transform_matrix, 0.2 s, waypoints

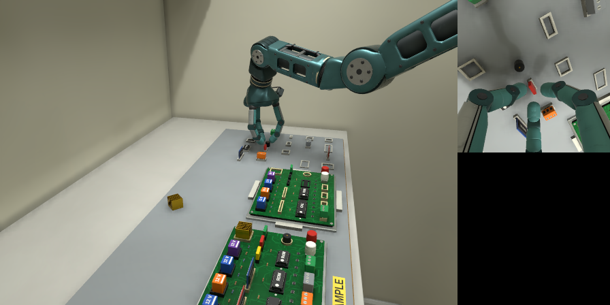R 469 -398 50, -11 17 -98, -29 94 20, 22, tips 0 -20 153, 17 10 153, -16 9 152. Base. Camera 560 524 388, 1 -92 -38, -100 -1 0
matrix: -0.950 -0.292 -0.114 0.469 -0.308 0.936 0.172 -0.398 0.056 0.198 -0.979 0.050; gripper: 0.022; thumb: 0.000 -0.020 0.153; index: 0.017 0.010 0.153; middle: -0.016 0.009 0.152
base: 0.000 0.000 0.000

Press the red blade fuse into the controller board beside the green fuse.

matrix: -0.950 -0.291 -0.115 0.469 -0.308 0.936 0.173 -0.399 0.057 0.200 -0.978 0.058; thumb: 0.000 -0.019 0.153; middle: -0.016 0.010 0.152
